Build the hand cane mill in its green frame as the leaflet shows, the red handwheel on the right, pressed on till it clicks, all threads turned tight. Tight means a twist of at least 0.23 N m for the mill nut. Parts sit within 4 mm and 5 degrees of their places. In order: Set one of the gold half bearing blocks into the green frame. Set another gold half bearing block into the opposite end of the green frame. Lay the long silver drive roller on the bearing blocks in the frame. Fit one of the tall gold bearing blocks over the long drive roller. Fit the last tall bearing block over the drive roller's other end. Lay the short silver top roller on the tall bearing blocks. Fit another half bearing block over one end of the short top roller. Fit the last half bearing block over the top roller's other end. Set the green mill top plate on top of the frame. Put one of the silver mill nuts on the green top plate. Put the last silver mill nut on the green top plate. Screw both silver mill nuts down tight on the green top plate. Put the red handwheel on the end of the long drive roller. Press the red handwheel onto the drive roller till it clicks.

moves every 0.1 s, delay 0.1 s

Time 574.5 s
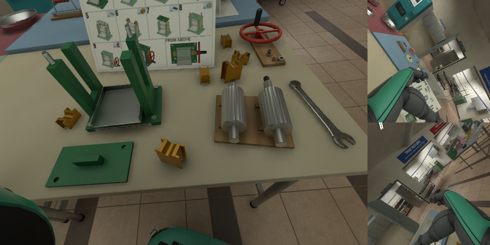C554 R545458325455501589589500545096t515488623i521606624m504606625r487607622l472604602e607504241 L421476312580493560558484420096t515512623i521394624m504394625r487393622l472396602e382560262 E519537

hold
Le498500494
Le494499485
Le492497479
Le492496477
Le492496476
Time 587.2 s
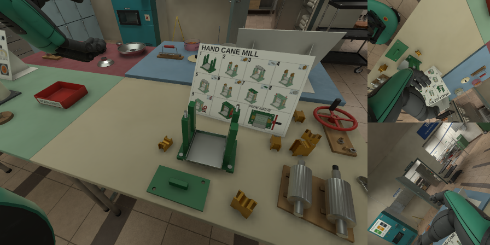C544 R552467342456501590590500544096t515488623i521606624m504606625r487607622l472604602e608516252 L452517338545510589499401511056t515488624i521418626m504417625r488417622l473415609e380544273 E519537

L508529502490496490500
L510535503488495488500
L511539503486495487500
L511539502486495487500
L511540502486494486500
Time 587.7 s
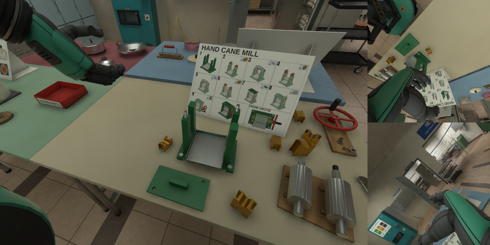C544 R552467342456501590590500544096t515488623i521606624m504606625r487607622l472604602e608516252 L457534339541519589480407529056t515488624i521418626m504417625r488417622l473415609e381553272 E519537

L510540502486494486500
L511539502486495487500
L511539503486495487500e505521489
L511540503486495487500e505520487
L510540503486495487500
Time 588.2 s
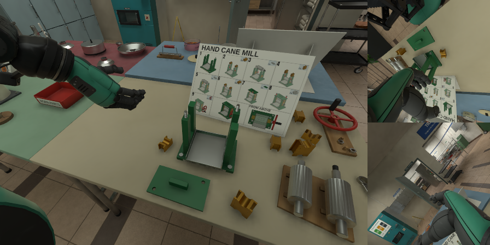C544 R552467342456501590590500544096t515488623i521606624m504606625r487607622l472604602e608516252 L462554341539531587456424547056t515488624i521418626m504417625r488417622l473415609e384565268 E519537

L510539502486495487500
L510539502486494487500
L510540503486494486500
L510540503487495486500
L510540503487495487500
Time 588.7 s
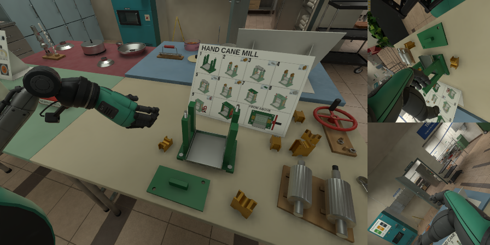C544 R552467342456501590590500544096t515488623i521606624m504606625r487607622l472604602e608516252 L467575342539542582436449557056t515488624i521418626m504417625r488417622l473415609e388576262 E519537

L511540503486495487500
L510540503486494487500
L510539503486494487500
L510539503487495487500
L510537503487495487500
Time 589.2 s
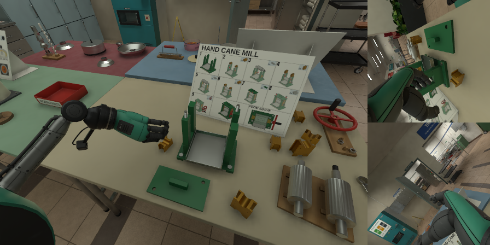C544 R552467342456501590590500544096t515488623i521606624m504606625r487607622l472604602e608516252 L473595344543552574422480559056t515488624i521418626m504417625r488417622l473415609e394585256 E519537

L508532502489496489500
L506524501492497492500
L503513501496498496500
hold
L500500500
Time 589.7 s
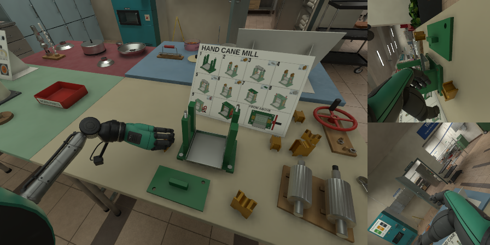C544 R552467342456501590590500544096t515488623i521606624m504606625r487607622l472604602e608516252 L476608345546555569417500556056t515488624i521418626m504417625r488417622l473415609e400592253 E519537

L500500500500500500500
hold
L500504501t500495500i500505500m500505500r500505500l500505500
L501512504t501487499i500507500m500504500
L502520506t500498500i500502500m500502500r500502500l500501500
L503524506t500494499i500504499m500503499r500502500l500501500
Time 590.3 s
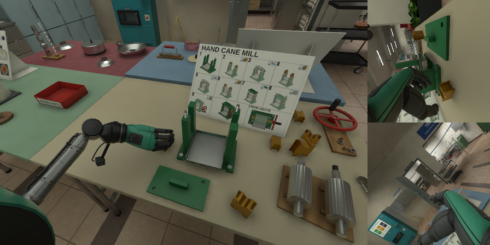C544 R552467342456501590590500544096t515488623i521606624m504606625r487607622l472604602e608516252 L476611346546556569417500556044t516481624i521423626m504421625r488421622l473419609e401592253 E519537

L503524506t499503500i500499500m500502500
L504521505
L503515504
L501508501
Lt500501500
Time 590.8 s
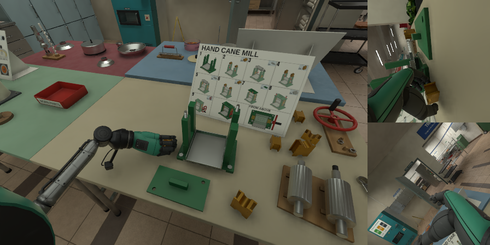C544 R552467342456501590590500544096t515488623i521606624m504606625r487607622l472604602e608516252 L478621348547555569417500556045t515483624i521423626m504423625r488422622l473420609e405595254 E519537

hold
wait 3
Lt500495500i500506500m500506500r500506500l500505500
Lt500489500i500512500m500511500r500511500l500510500
Lt500489500i500512500m500512500r500512500l500511500
Lt500495499i500503499m500501499r500506500
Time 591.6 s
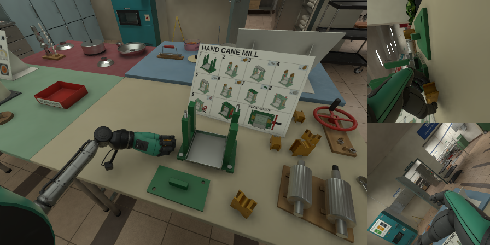C544 R552467342456501590590500544096t515488623i521606624m504606625r487607622l472604602e608516252 L478621348546556569417500556032t515477624i521430626m504430626r488430622l472427609e405595254 E519537

Lt502481495i500510497m500505498r500505500l500506500
Lt504465486i499518493m500509496
Lt506456477i499525490m500513495r500502500
Li499526490m500514495
L501494500t505459478i499528489m501516494r500502500l500502500
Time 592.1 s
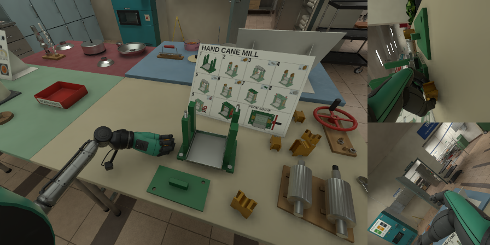C544 R552467342456501590590500544096t515488623i521606624m504606625r487607622l472604602e608516252 L478621348546556569417500556023t516470623i521432625m504432625r488436622l472434609e405595254 E519537

L501484500t504462481i499527490m501515495
L498473500499498499500t503467485i501523492m501514495
L493466498497493497500t500472488i504521494m501512496
L489460497495489496500t499477491i502518495m501510496
L488454497494487495500t498481494i500515496m500510497
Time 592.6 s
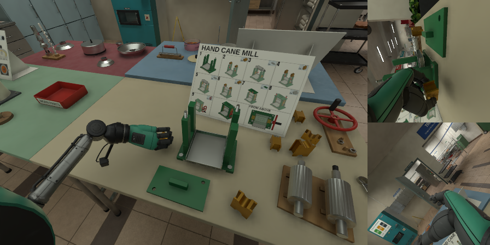C544 R552467342456501590590500544096t515488623i521606624m504606625r487607622l472604602e608516251 L476611348544557570414503551023t517470623i521432625m504432625r488438622l472436609e402593254 E519537

L491449498494488495500t498483495i500513497m500509497
L496447498496489496500t498485495m500508497
L501446498497491498500t499485495i499511497m500507497
L507446497498493499500t499486496i499509497m500506498
L514448496499494500500t499484496i499510497
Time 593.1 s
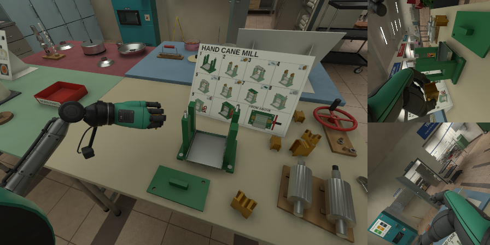C544 R552467342456501590590500544096t515488623i521606624m504606625r487607622l472604602e608516252 L473585347534560573407512534024t515472624i521434625m504433625r488438622l472436609e397589254 E519537

L521451495500495500500t500479494i500512497m500507498
L529457494500497501500t501477492i500512496m500508497
L537463493501498501500
L544472492502499502500t501479493i500512496e509485543
L549481491503499502500e519492542
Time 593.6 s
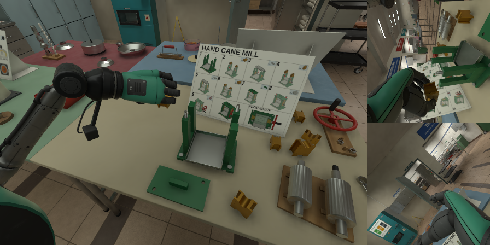C544 R552467342456501590590500544096t515488623i521606624m504606625r487607622l472604602e608516252 L486564344528561575404510527024t515472624i521434625m504433625r488438622l472436609e395580271 E519537

L552490490503500502500t501479493i500513496e529499540
L553498490503501502500e536506535
L553504490503502502500e542511529
L553508491503503502500
L552512491503503502500
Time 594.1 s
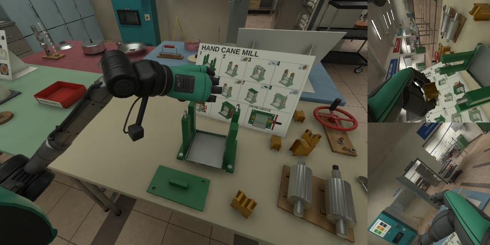C544 R552467342456501590590500544096t515488623i521606624m504606625r487607622l472604602e608516252 L511562340525558578404505527024t515472624i522434625m504433625r488438622l472436609e409580289 E519537

L550515490503503502500t501480494i499512497
L544515491502502502500
L536512492502502501500
L524508495t501481494
L511504497501501500500i500511497m500508497
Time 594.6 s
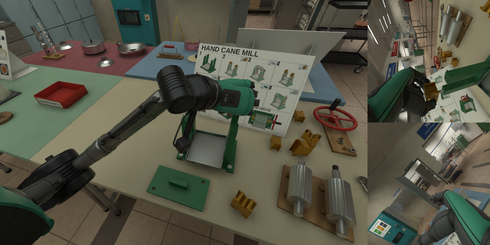C544 R552467342456501590590500544096t515488623i521606624m504606625r487607622l472604602e608516252 L533568336525556579405500530024t515472624i521434625m504433625r488438622l472436609e428584296 E519537

Lt500482495
L500500499
hold
Li499510497m500507497r500491500l500491500
L500499499r500487500l500486500
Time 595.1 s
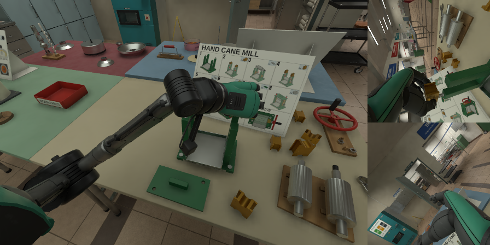C544 R552467342456501590590500544096t515488623i521606624m504606625r487607622l472604602e608516252 L534569336526555579405500531024t515472624i521434625m504433625r488438622l472436609e431585296 E519537

Lr500488500
Lr500493500
hold
hold
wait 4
L499507500498500499500
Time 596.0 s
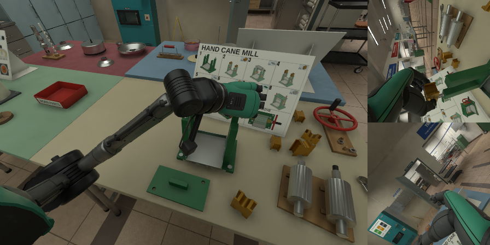C544 R552467342456501590590500544096t515488623i521606624m504606625r487607622l472604602e608516252 L534569336526555579405500531024t515472624i521434625m504433625r488424622l472422609e431585296 E519537

L498515499497500498500
L498520499497500499500
L499518499
L500517499
L500517499501500499500
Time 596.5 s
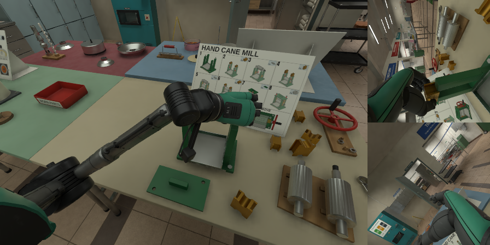C544 R552467342456501590590500544096t515488623i521606624m504606625r487607622l472604602e608516252 L534576336527558577405503531024t515472624i521434625m504433625r488424622l472422609e428587293 E519537

L500515499505500498500
L499514499509500497500
L499512498511500497500
L499512498512500496500
L499513497512500496500
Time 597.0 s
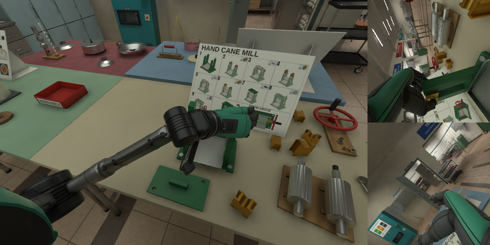C544 R552467341456501590590500544096t515488623i521606624m504606625r487607622l472604602e608516252 L534583336528547584405503531024t515472624i521434625m504433625r488424622l472422609e423591287 E519537

L499516497511500496500
L500522498508500498500
L500530498504500499500
L499534498
L499533498
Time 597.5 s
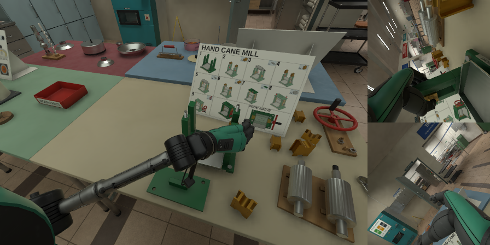C544 R552467342456501590590500544096t515488623i521606624m504606625r487607622l472604602e608516252 L534594336530534589405503531024t515472624i521434625m504433625r488424622l472422609e419595277 E519537

L500527498
L500519498
L499509499
L499503499
hold
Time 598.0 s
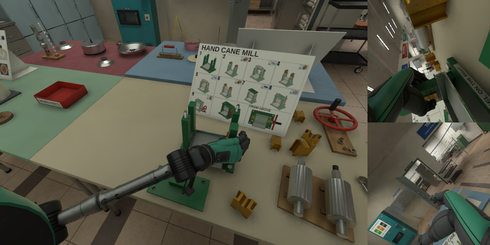C544 R552467342456501590590500544096t515488623i521606624m504606625r487607622l472604602e608516252 L534604336530534589405503531024t514472624i521434625m504433624r488424622l472422609e418597272 E519537

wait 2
Lt500491498i500505499m500504499
Lt501500500i500501500m500501500
Lt500501500i500499500m500499500r500499500l500499500
Lt500501500i500498500m500498500r500498500l500498500
Lt500501500i500498500m500497500r500497500l500497500
L500500500t500502500i500497500m500497500r500496500l500496500
Lt500509500i500492500m500492500r500492500l500491500
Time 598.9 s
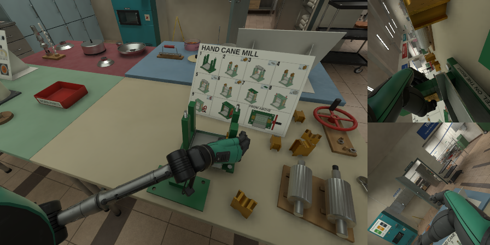C544 R552467342456501590590500544096t515488623i521606624m504606625r487607622l472604602e608516252 L534604335530534589405503531029t514475625i521431626m503431625r488423622l472420609e418597272 E519537

Li500492500r500494500l500493500
Lr500498500l500498500
Lr500502500l500500499
Lr500504500l500503500
Lr500504500l500504500
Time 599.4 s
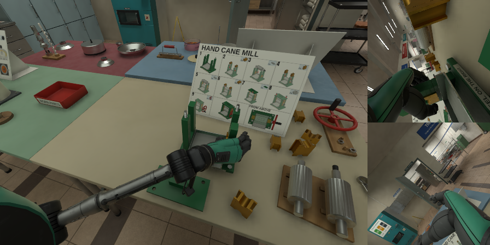C544 R552467342456501590590500544096t515488623i521606624m504606625r487607622l472604602e608516252 L534604335530534589405503531045t514483625i521423626m503423625r488417622l472414610e418597272 E519537

L499497496r500504500l500506500
L496493489e497503491
L493488480e493503486
L491485472
L490482469
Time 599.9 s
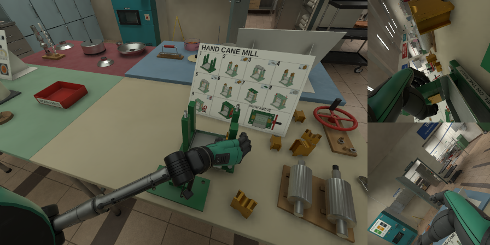C544 R552467342456501590590500544096t515488623i521606624m504606625r487607622l472604602e608516252 L532602331530534589405503531046t514483625i521423626m503423625r488422622l472420609e417598269 E519537

L490483469
L491484473
L493487477500501500500
L495491485
L498496492
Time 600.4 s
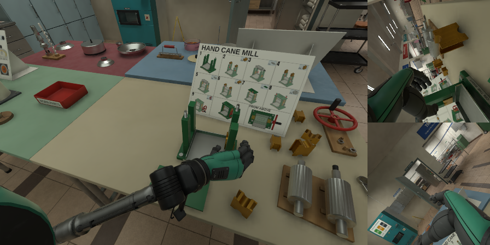C544 R552467341456501590590500544096t515488623i521606624m504606625r487607622l472604602e608516252 L528594317531534589405503532046t514483625i521423626m503423625r488422622l472420609e412598262 E519537

hold
hold
hold
L504505493499503502500
L508509486498507504500
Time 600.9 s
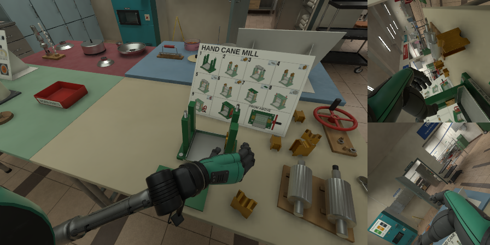C544 R552467341456501590590500544096t515488623i521606624m504606625r487607622l472604602e608516252 L527593315531534589405503532046t514483625i521423626m503423625r488422622l472420609e411598261 E519537

L510510481496512507500
L509506483496515508500
L504497490496517508500
L497486499496517508500
L488473510497517508500
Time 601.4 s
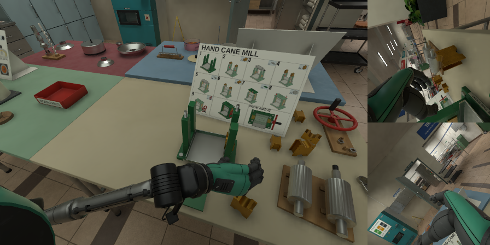C544 R552467341456501590590500544096t515488623i521606624m504606625r487607622l472604602e608516252 L532596308545543578415494552046t514483625i521423626m503423625r488422622l472420609e410593272 E519537

L481463519497516508500
L476458525498515507500e479447532
L473457527499513507500
L472458528500511506500
L471459529501510505500
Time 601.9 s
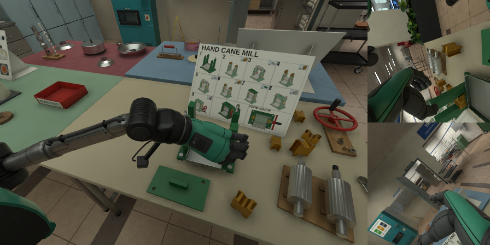C544 R552467342456501590590500544096t515488623i521606624m504606625r487607622l472604602e608516252 L522579317557552564432485572046t514483625i521423626m503423625r488422622l472420609e401570290 E519537

L469461529501509504500
L468462529501508504500
L466464529501507504500
L465466529502507504500
L463469529503507504500
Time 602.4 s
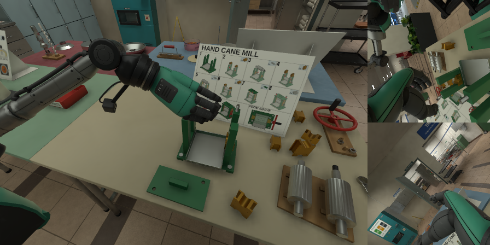C544 R552467342456501590590500544096t515488623i521606624m504606625r487607622l472604602e608516252 L506560331561555556444480581046t514483625i521423626m503423625r488422622l472420609e395557292 E519537

L461472529503507505500
L458475528503507505500
L455479527504506505500
L452486525505506505500
L450493522505505505500
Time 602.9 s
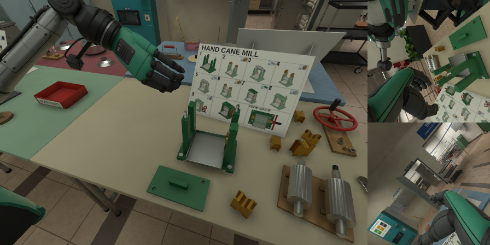C544 R552467342456501590590500544096t515488623i521606624m504606625r487607622l472604602e608516252 L486548344564557552456471585046t514483625i521423626m503423625r488422622l472420609e394552293 E519537

L450503517505505506500e485487486
L452511513506504506500
L460514508505503505500
L470513504504502503500
L484508501502501502500
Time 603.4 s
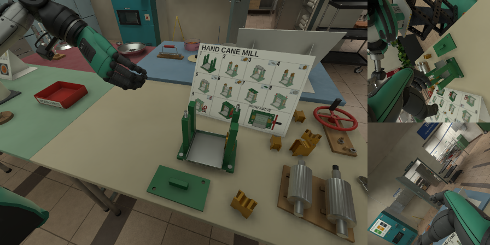C544 R552467341456501590590500544096t515488623i521606624m504606625r487607622l472604602e608516252 L464551351563557552466460585046t514483625i521423626m503423625r488422622l472420609e387546285 E519537

L494503500
hold
hold
hold
R499500500
R497501501500498501500
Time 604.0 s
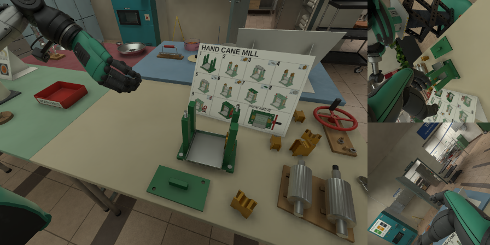C544 R552467341456501590590500544096t515488623i521606624m504606625r487607622l472604602e608516252 L461553351563558553467459585046t514483625i521423626m503423625r488422622l472420609e385544283 E519537

R494502504499496503500
R489503506499492505500
R483504508498489508500e497502503
R478505510498485511500e499503503
R474504510497483514500e499505504
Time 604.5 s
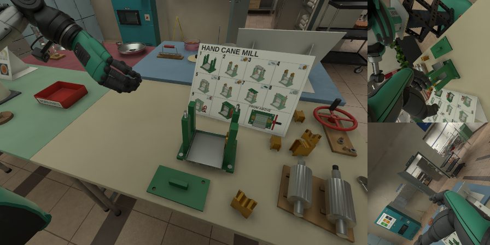C544 R547468344448499585585507552096t515488623i521606624m504606625r487607622l472604602e607517253 L461553351563558553467459585046t514483625i521423626m503423625r488422622l472420609e385544283 E519537

R471504510497480517500e497506506 L500500500
R469502509497477520500e496509508
R467498507497475524500e496510508
R469496505496474529500e495511509
R472488503496473534500e494512510
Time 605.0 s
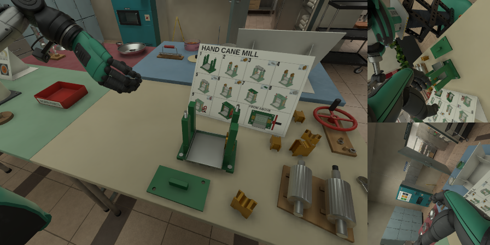C544 R531469348424482563556532576096t515488623i521606624m504606625r487607622l472604602e606521257 L461553351563558553467459585046t514483625i521423626m503423625r488422622l472420609e385544283 E519537

R478483502495472538500e494514510
R487478502495472542500e493513510
R498472503495473546500e493514509
R512470505495475550500e492516510
R528471510494477554500e492518510
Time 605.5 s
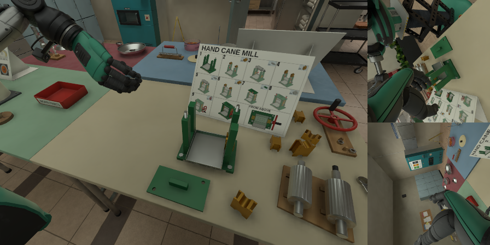C544 R522458348431434531486553584096t515488623i521606624m504606625r487607622l472604602e602527261 L461553351563557553466459585046t514483625i521423626m503423625r488422622l472420609e385544283 E519537

R545474516494479558500e491518510
R560483523494482560500e490519510
R574496529495486562500e489520509
R585512533495490563500e489519509
R591531536494494563500e489519508
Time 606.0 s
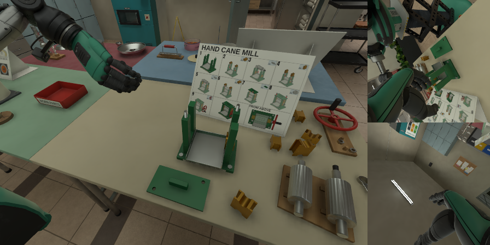C544 R548447357508404527424511564096t515488623i521606624m504606625r487607622l472604602e597535266 L461553351563558553467459585046t514483625i521423626m503423625r488422622l472420609e385544283 E519537

R592552537493498563500e489520507
R589570534493502562500e488519507
R582587528493506560500e487519507
R571600520492510557500e487519505
R558609511491514554500e487517505
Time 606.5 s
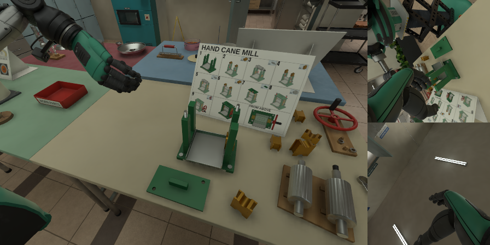C544 R595476373586461533449443565096t515488623i521606624m504606625r487607622l472604602e592545269 L461553351563558553467459585046t514483625i521423626m503423625r488422622l472420609e385544283 E519537

R545613501489517551500e488516504
R532613493488518547500e488515504
R524606485488519543500e491513502
R520598479488518541500e494511500
R516587474488517538500e498509499
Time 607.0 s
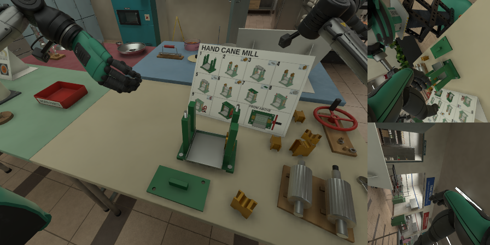C544 R617533372590543506522443579096t515488623i521606624m504606625r487607622l472604602e587553271 L461553351563558553466459585046t514483625i521423626m503423625r488422622l472420609e385544283 E519537

R510574473488516534500e499506498
R503563473488514529500e499505499
R497551476490512524500e499505499
R495540479491510520500e499504499
R495530483493508515500e499503500
